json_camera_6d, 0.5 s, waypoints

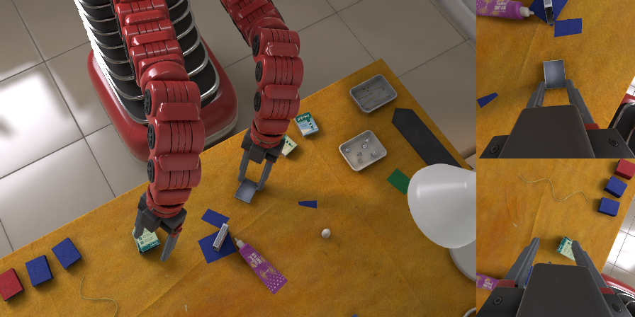R -169 168 1016, -28 64 72, -77 -59 23, 60. L 30 49 1169, -19 68 71, -89 -42 16, 37. Camera 1114, 2 -38 -92
{"right": {"position": [-0.169, 0.168, 1.016], "rotation": [-0.572, 0.488, -0.659, -0.772, -0.593, 0.231], "gripper": 0.060}, "left": {"position": [0.030, 0.049, 1.169], "rotation": [-0.408, 0.601, -0.687, -0.892, -0.422, 0.161], "gripper": 0.037}}

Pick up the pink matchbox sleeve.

{"right": {"position": [-0.108, 0.140, 1.027], "rotation": [-0.496, 0.540, -0.680, -0.835, -0.511, 0.203], "gripper": 0.060}, "left": {"position": [0.063, 0.003, 1.131], "rotation": [-0.472, 0.545, -0.693, -0.871, -0.408, 0.272], "gripper": 0.035}}
